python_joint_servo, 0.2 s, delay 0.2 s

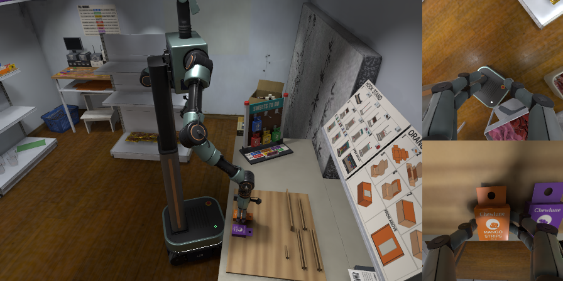R joints -31 47 73 62 -53 92, 181 -545 835, -6 8 -99, -37 -93 -6, 50, tips 0 -33 145, 12 34 146, -12 34 147. L joints -54 10 133 0 -99 -142, 52 292 971, -34 14 -93, 82 52 -22, 39, tips 0 29 146, 12 -28 146, -12 -28 147. Torso joints 942. Base. Camera -141 -1417 1878, 17 82 -55, 97 -23 -3
right.servo_j([-0.533, 0.825, 1.267, 1.078, -0.932, 1.604])
right.gripper.move(0.050)
right.move_thumb(0.000, -0.033, 0.145)
right.move_index(0.012, 0.034, 0.146)
right.move_middle(-0.012, 0.034, 0.147)
left.servo_j([-0.951, 0.173, 2.320, 0.001, -1.723, -2.486])
left.gripper.move(0.039)
left.move_thumb(0.000, 0.029, 0.146)
left.move_index(0.012, -0.028, 0.146)
left.move_middle(-0.012, -0.028, 0.147)
torso.move(0.942)
base.move(0.000, 0.000, 0.000)

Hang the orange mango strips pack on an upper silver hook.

right.servo_j([-0.714, 1.016, 1.466, 1.198, -0.876, 1.759])
right.gripper.move(0.035)
right.move_thumb(0.000, -0.016, 0.141)
right.move_index(0.012, 0.020, 0.143)
right.move_middle(-0.012, 0.020, 0.144)
left.servo_j([-0.951, 0.173, 2.320, 0.002, -1.723, -2.485])
left.gripper.move(0.040)
